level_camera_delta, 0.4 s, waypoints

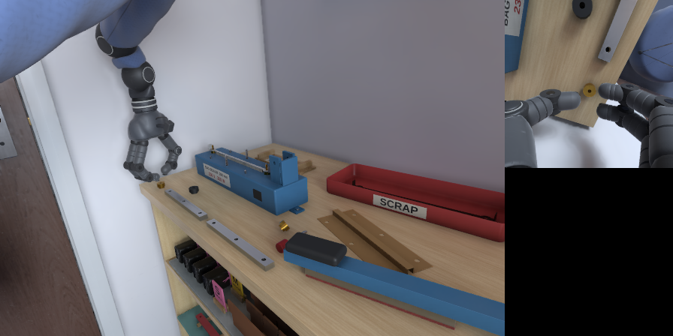R -281 306 829, 0 100 0, -59 0 -80, 21, tips 0 -22 158, 15 21 160, -15 22 160. Camera 339, -3 35 94, 100 10 0

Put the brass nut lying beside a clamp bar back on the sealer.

R502528500500500499500t500500500i500500500m500499500
